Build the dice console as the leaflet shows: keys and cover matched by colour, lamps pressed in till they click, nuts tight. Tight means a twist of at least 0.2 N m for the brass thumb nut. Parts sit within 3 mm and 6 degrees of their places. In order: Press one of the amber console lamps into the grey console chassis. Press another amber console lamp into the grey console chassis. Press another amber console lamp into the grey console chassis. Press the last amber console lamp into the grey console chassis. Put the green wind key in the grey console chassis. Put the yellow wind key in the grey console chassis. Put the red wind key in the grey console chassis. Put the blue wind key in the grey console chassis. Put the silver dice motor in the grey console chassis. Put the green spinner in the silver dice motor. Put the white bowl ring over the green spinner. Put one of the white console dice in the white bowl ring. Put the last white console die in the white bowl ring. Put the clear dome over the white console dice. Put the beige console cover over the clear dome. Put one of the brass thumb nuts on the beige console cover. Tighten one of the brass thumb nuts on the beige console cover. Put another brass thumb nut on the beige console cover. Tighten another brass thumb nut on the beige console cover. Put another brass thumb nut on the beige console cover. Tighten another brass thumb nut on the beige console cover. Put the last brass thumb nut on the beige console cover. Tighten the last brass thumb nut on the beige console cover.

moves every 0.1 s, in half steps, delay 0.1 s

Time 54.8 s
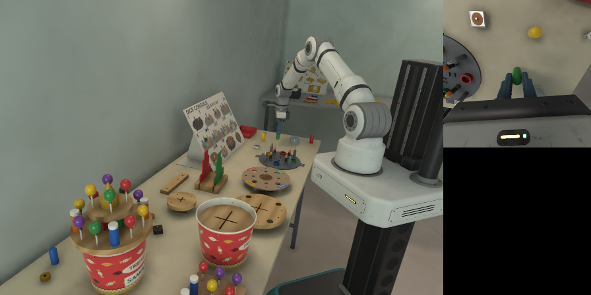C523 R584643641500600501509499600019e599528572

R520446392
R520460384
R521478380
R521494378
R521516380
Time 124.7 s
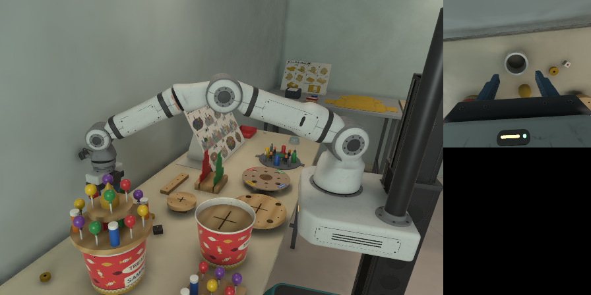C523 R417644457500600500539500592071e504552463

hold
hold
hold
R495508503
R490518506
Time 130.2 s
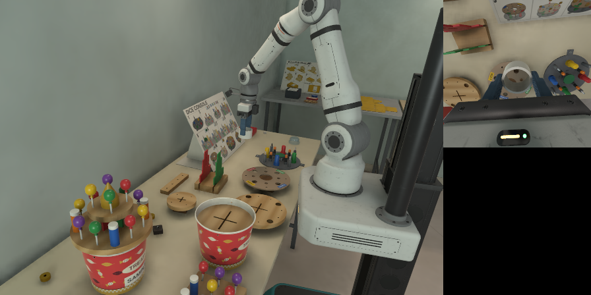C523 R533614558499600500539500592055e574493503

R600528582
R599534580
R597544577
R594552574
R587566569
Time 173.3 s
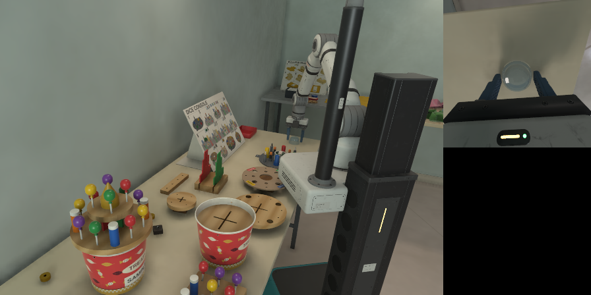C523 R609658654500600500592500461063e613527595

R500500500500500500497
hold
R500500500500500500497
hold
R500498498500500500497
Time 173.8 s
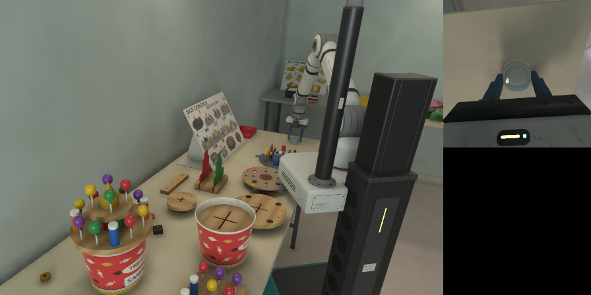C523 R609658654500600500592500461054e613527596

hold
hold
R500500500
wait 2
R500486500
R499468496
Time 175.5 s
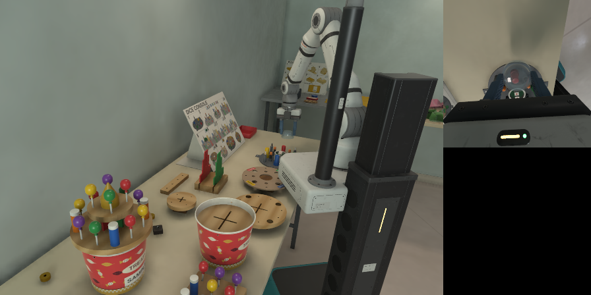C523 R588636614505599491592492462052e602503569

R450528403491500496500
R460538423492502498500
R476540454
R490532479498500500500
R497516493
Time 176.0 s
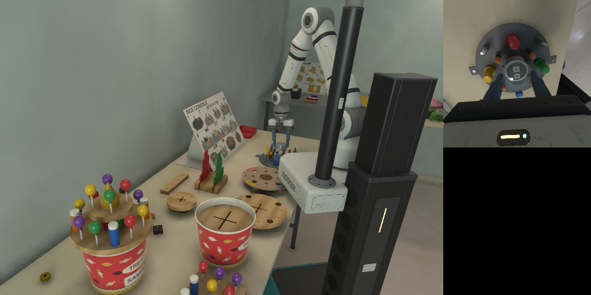C523 R578645594508599486591487462052e592503566

hold
hold
hold
hold
R500506500
R502510500
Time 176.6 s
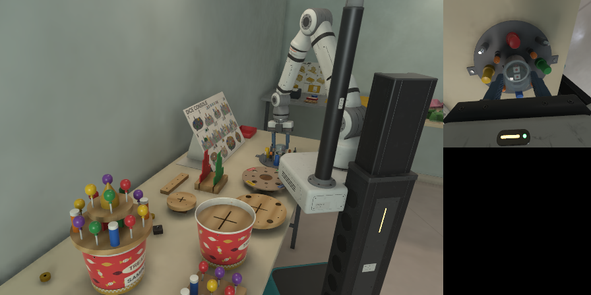C523 R578646594508599486592487462052e591504567

R502512502500498502500
R500508500
R500506498
R501504496504500501500
R503502497509500504500
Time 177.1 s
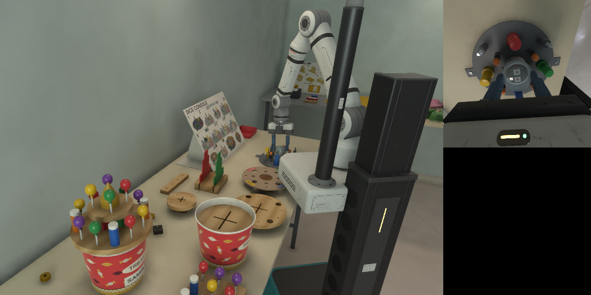C523 R578648594507599486592488463052e590506569

R501502496511500507500
R500502498513500507500
R500506498515500507500
R500506498517500508500
R500504498
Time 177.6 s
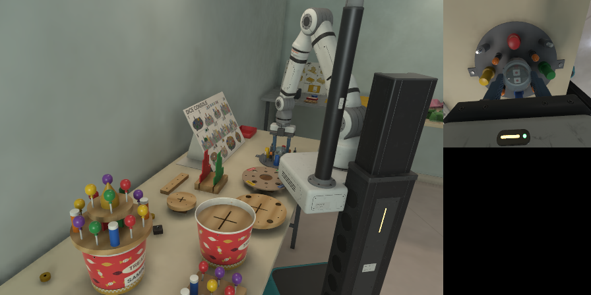C523 R578650593501600497592498462052e591504567

hold
hold
R500502500500500500508
hold
hold
R500500500
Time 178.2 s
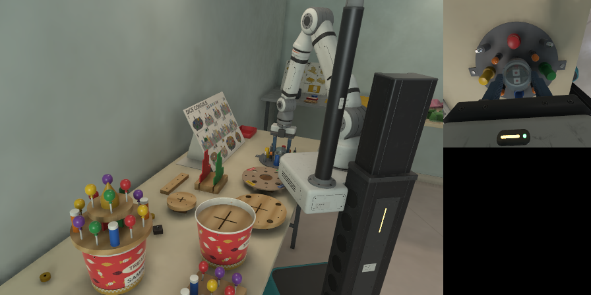C523 R578650593500600500592500462059e591503566

R500496500
R500484500
R502470502
R506458512
R514454528
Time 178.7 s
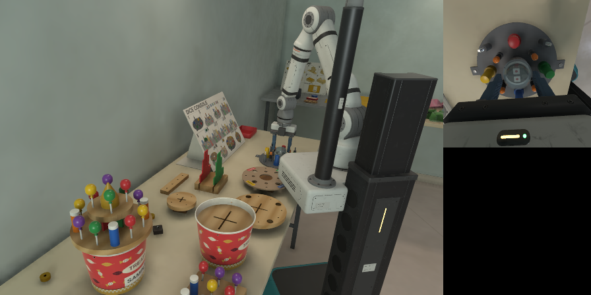C523 R578647593500600500592500462060e593501564

R532460558
R546470586500500500528
R556480605
R559488612
R562494614
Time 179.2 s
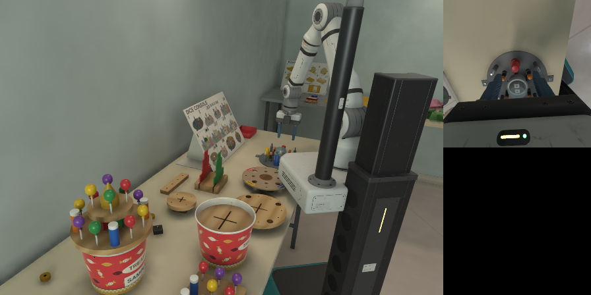C523 R587638610500600500592500462061e602500564

R562498614
R562502614
R561506612
R555510603
R545514584
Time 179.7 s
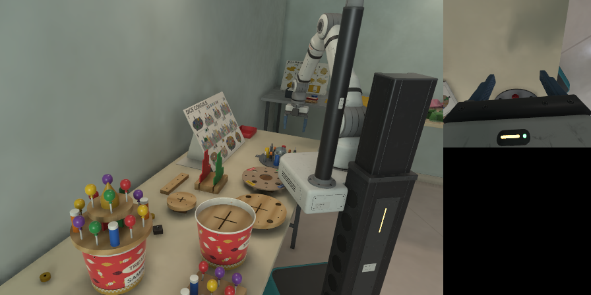C523 R604637640500600500592500462088e611509579

R530516556
R517516533
R505510513
hold
hold
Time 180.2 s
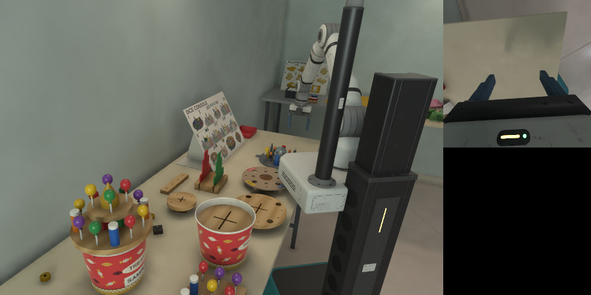C523 R611641654500600500592500462088e615517588

hold
B499500501
B496500504
B489500511
B481500521
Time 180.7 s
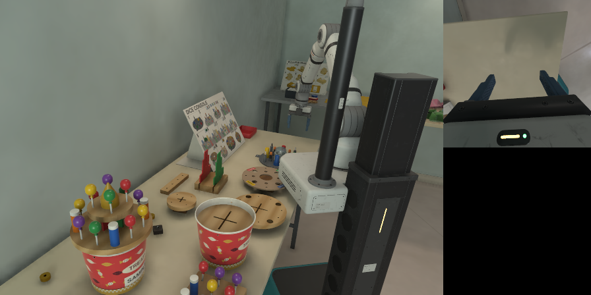C523 R611641653500600500592500462088e615517587

B473499532
R499498496 B466499542
B459500550
B453500559
R500498500 B447499569
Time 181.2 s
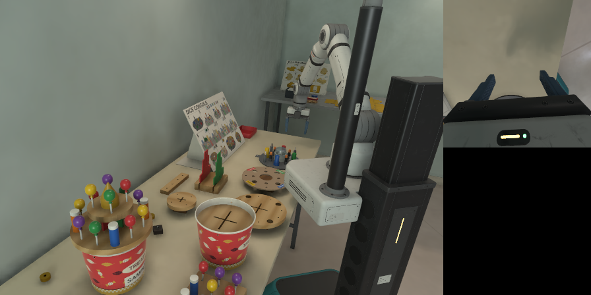C523 R605641637500600500595500468088e613517571

R498500500 B443499579
B440498586
R498498498 B438498592
B437497597
B437497600
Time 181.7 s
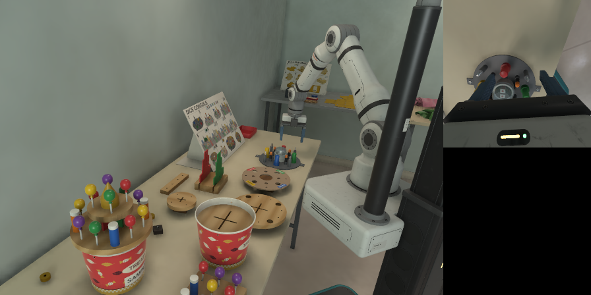C523 R591641604500600500599500484088e610517540

B437496601
B440495601
R500500500 B443495599
B447495594
B450494588
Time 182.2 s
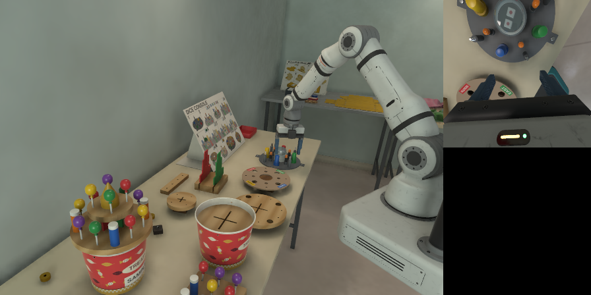C523 R578640563500600501600500505088e610517505

B456495581
R502500502 B462496573
B468495565
B474496554
R502500502 B482497539
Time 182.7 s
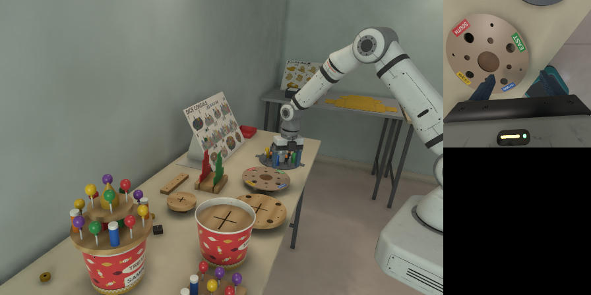C523 R571641531500600500597500523088e612517480

B489497527
R502500502
hold
R502502502
hold
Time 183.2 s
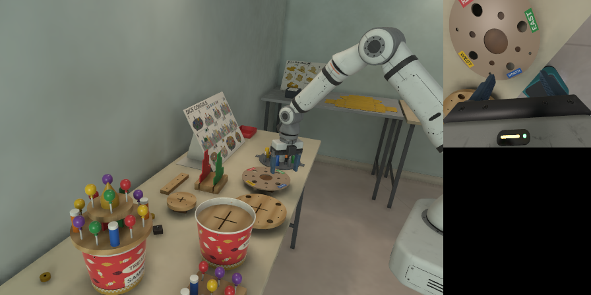C523 R567641522500600501596500529088e612517473

hold
hold
hold
hold
R487500505 B500500500
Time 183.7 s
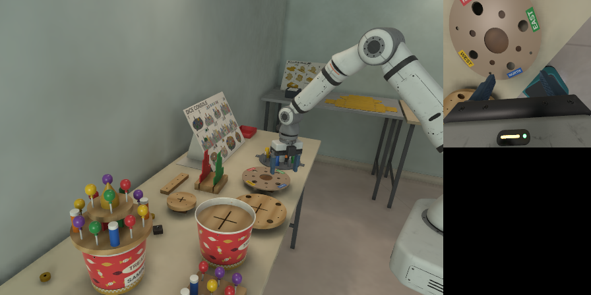C523 R568641522500600500596500529088e612517473

R468500513500498500500
R441502526500496500500
R418506535500494500500
R407516539500494500500
R412526536500494502500
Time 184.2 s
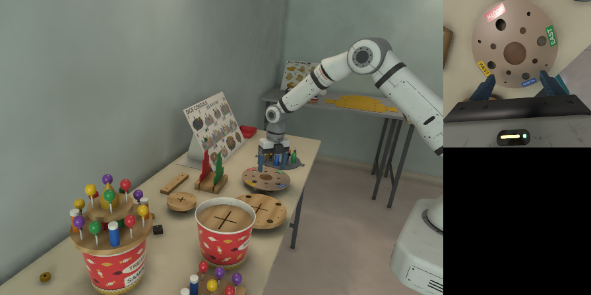C523 R554642528500600500595500532088e606524475

R441532524500496502500
R473530512
R493518505
hold
hold
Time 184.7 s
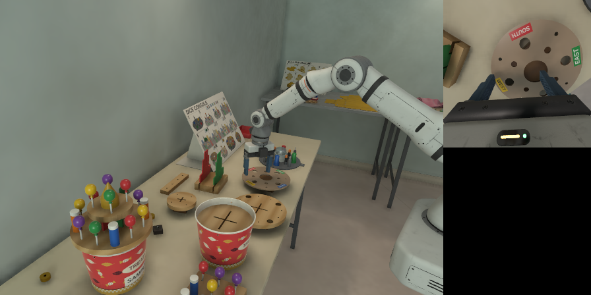C523 R543648532500600500594500534088e599537479

hold
R493504494500498500500
R486508489500496500500
R481518483500496500500
R479526483502496500500
R486526491
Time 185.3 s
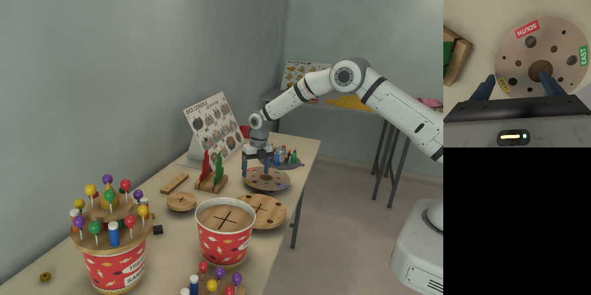C523 R541650530500600500593500536088e597539478

R495520497
R500512500
hold
hold
R500498500500500500460
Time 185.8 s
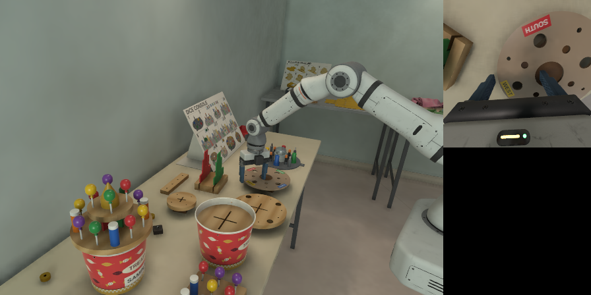C523 R539655529500600501593500537088e595542478

R500498500500500500460
R500500500500500500460
R500500498500500500460
R500500498500500500490
R500500500500500500490
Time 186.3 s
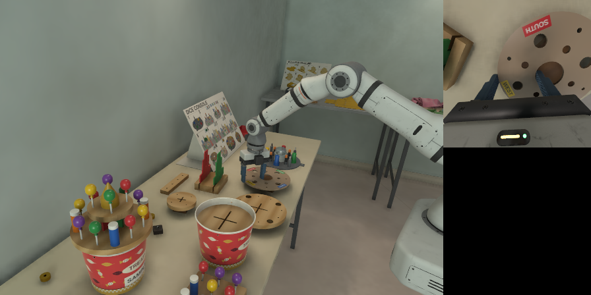C523 R539655529500600501593500537074e595542478

R500500500500500500490
hold
hold
hold
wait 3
R502496502500504500500
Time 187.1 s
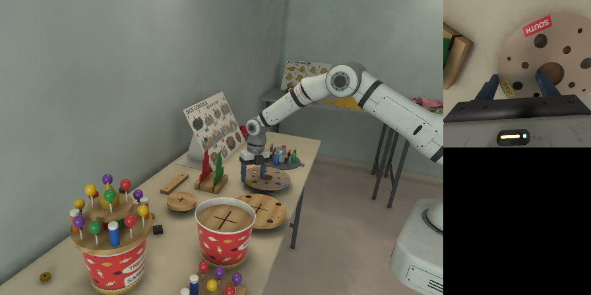C523 R539655529499600501593501537074e595541478

R499492506500512500500
R496492516500528498500
R494496525500546498500
R496498534500564500500
R501498541500574500500
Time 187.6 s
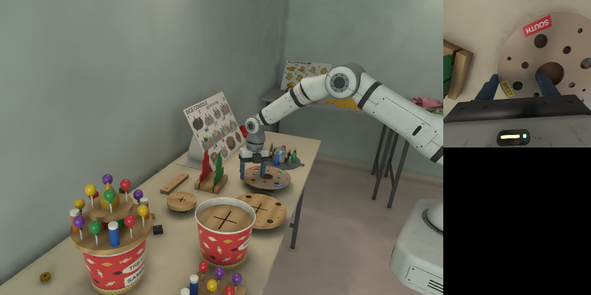C523 R538654532500600501598500518074e595543480

R506498544500580500500
R511500541500580500500
R513498534500570500500
R515498526500556500500
R511502517500536498500
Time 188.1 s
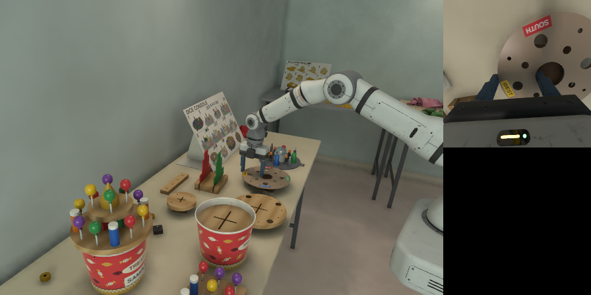C523 R540654543499600500587501451074e597549485

R506506508500518498500
R503504503
R502500500500502500500
hold
hold
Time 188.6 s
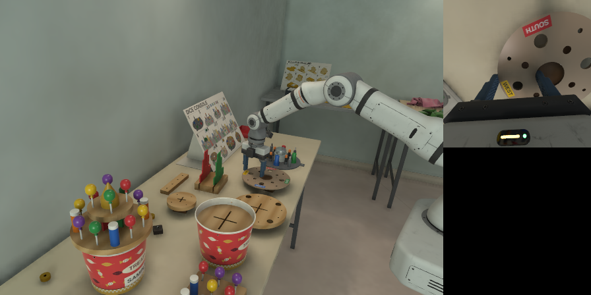C523 R541655545500600501577501436074e597550486

R500500498500500500510
R500500500500500500508
hold
hold
R500496498
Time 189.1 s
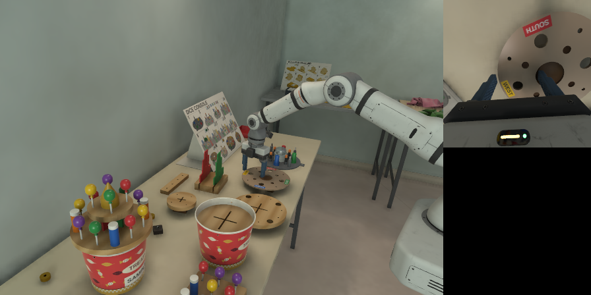C523 R541655545500600501577501436082e597550486

R500486498498500502500
R500476498495498503500
R508472494485488511500
R516470485473478521500
R528468474464472531500
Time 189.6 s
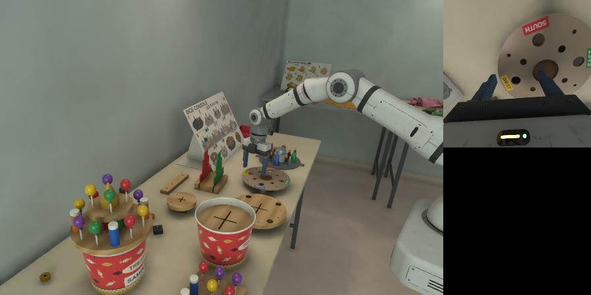C523 R542650544495600493581500441082e599548486

R537466465460470540460
R543466463461472547460
R547470463463476553460
R550476462466482558460
R550478462471488563460
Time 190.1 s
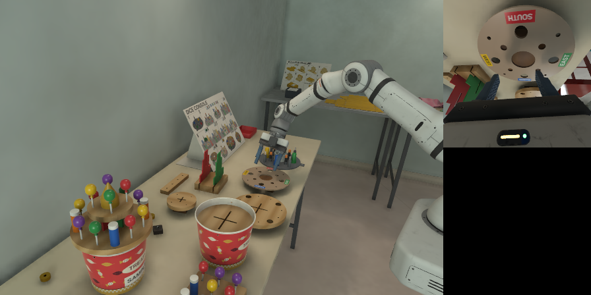C523 R552642535464583458590519460067e613541494

R549482466477496565460
R548486468483504566464
R548492470489512567500
R549496474494520564500
R548502478501530560500
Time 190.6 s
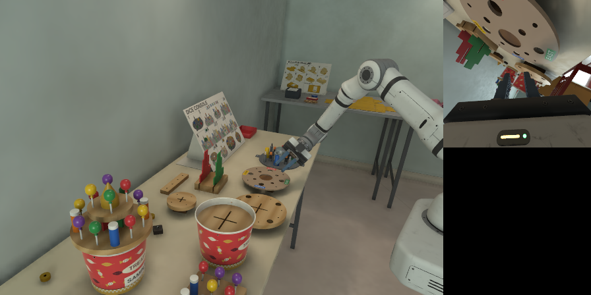C523 R565639526424541449565560453022e628541502

R548506480508538555500
R547514484514546548500
R546520488520550539500
R543526489528554529500
R541532493535556518500
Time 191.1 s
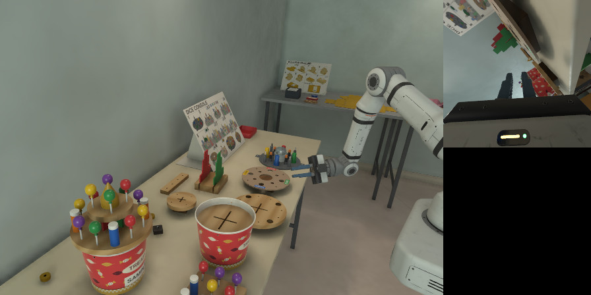C523 R577642522401505487512584448017e640547508

R534538495542556505500
R525540499546552494500
R507534504550542487500
R494526509547532484500
R488514510536520487500
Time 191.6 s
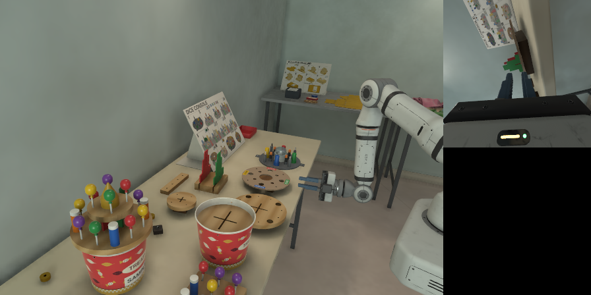C523 R583651522405500532495599485017e637558511

R488506508524510493500
R491500504
hold
R500498500500500500500
hold
R500500500
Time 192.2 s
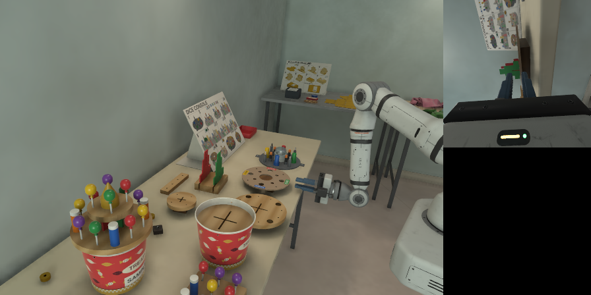C523 R581652523408499539499600500017e632560510

R493506503
R484508507
R471508512
R460504514
R465502511
R476500507
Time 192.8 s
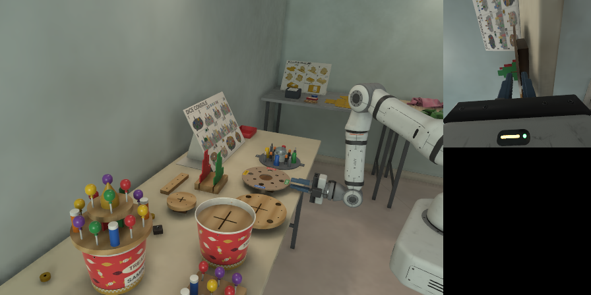C523 R575654525408499539499600500017e627562509

R489498504
R496498501
hold
R502500500500500500483
hold
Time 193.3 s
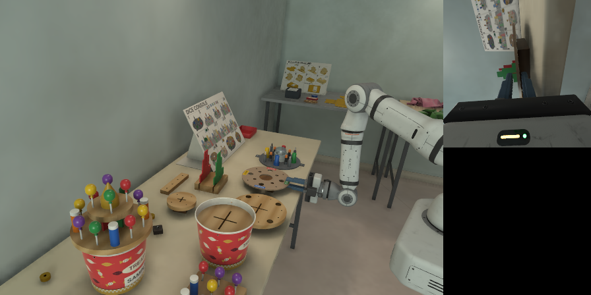C523 R572654526408499539499600500017e624561508

R500500500
hold
hold
hold
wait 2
R502486502
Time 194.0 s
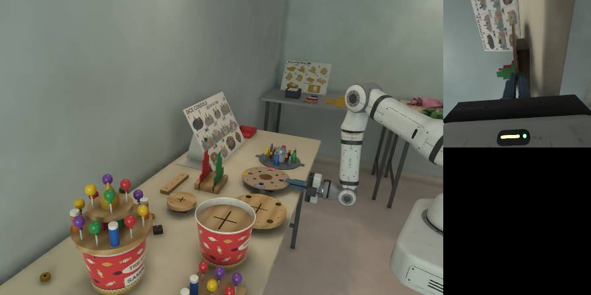C523 R572654526408500539500600500005e624561508

R505468507
R512450529
R523440554
R533446579
R539460593
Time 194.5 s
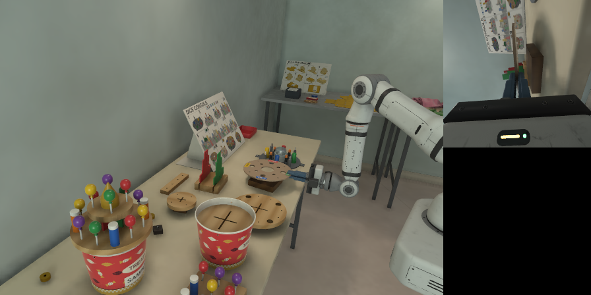C523 R575645532408500539500600500005e629552507

R541474601502502502500
R542482604
R545486602
R545490602
R544498604
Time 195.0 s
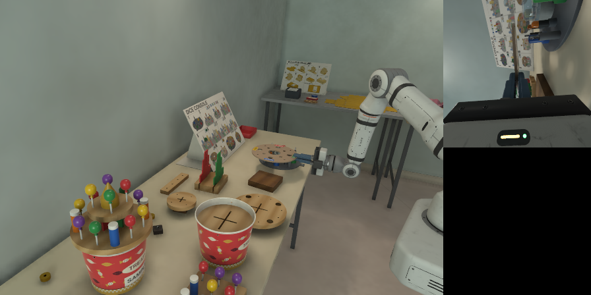C523 R585638558408500539500600500005e644549510

R543504602
R538512588
R531520573
R517526543
R507524516
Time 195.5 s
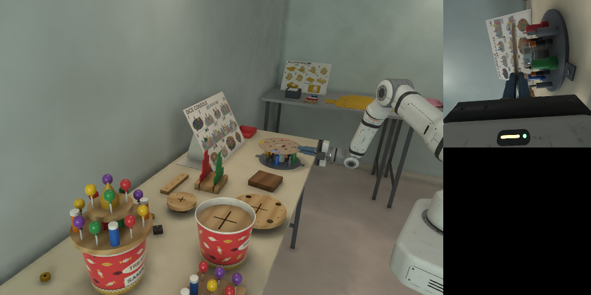C523 R596640583408500539500600500005e654559515

R500514500
hold
hold
hold
R500500498
R502502498502498502500
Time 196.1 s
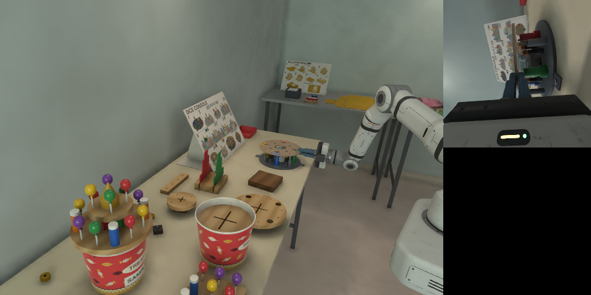C523 R597644585408500539500600500005e654563516

R505506497503498503500
R505506497
R502506498
R500506500
R500508500
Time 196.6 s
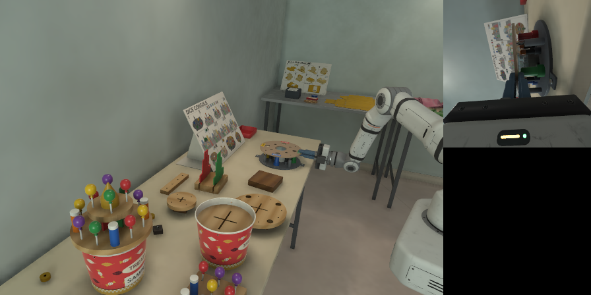C523 R597645584408499538499600502005e655565516

R500508500
R500508500
R500510500
R500512498
R500510498
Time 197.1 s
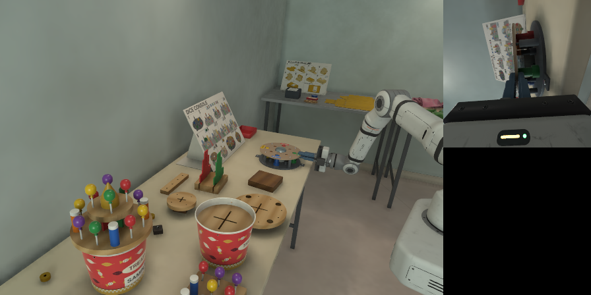C523 R597648584408499538499600502005e655568517

R500508500
hold
hold
hold
R500500498498500500510
R500500498498500500509
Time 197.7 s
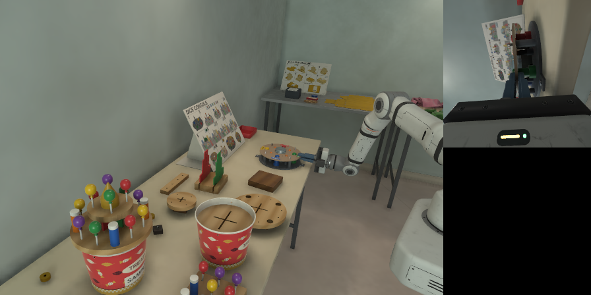C523 R597650584408498538499600502005e655569517

R500500498500500500500
hold
hold
hold
R506500499
R518500494
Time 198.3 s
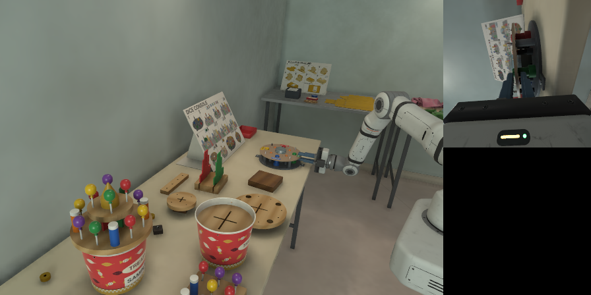C523 R597650584408499538499600502014e655569517

R527498488498496498500
R531494482499492494500
R527484471499484485500
R520470455499474477500
R515454444498466471524
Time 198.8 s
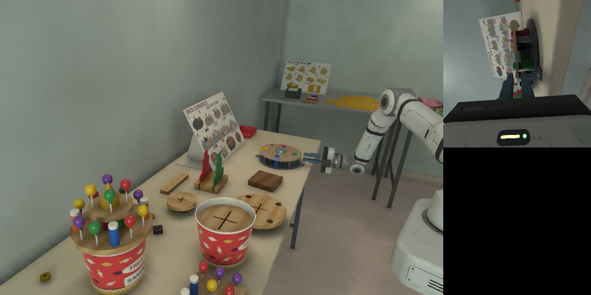C523 R603649580406504533504600501014e660565516

R513444435500464465500
R514440429501464461500
R512438427502462462500
R512440427506462462500
R514442429509464461500
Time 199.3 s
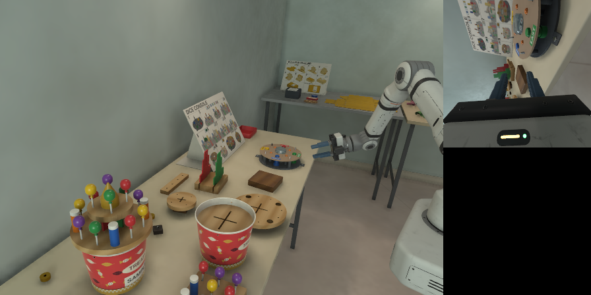C523 R607635563406533504534594507038e662539508

R514442429511464459500
R514444429514464458500
R515446432517464459500
R517448432519464459500
R517450434519464459500
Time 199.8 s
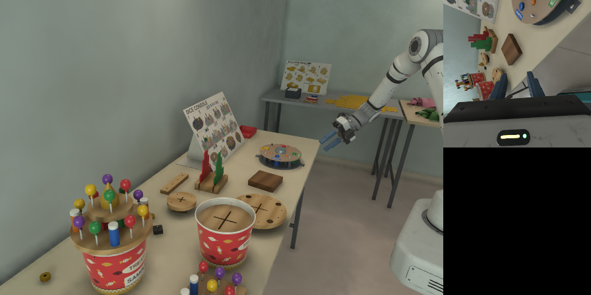C523 R611620545426565483559574532038e658515491

R514450436521464460500
R516452438525464461500
R518454438528462459500
R517458440528462459500
R516460446529460461500
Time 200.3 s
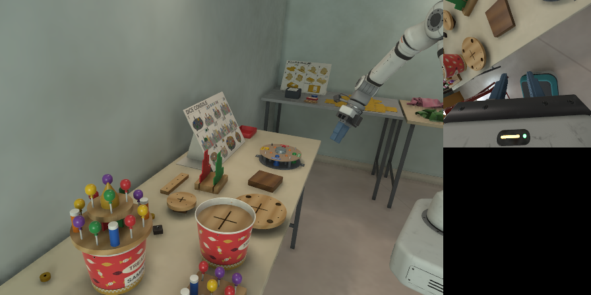C523 R616608528461590482564541565038e653497467

R515466452529460463500
R515476462526462467500
R510488474521468472500
R507496485515476481500
R503500495508486490500
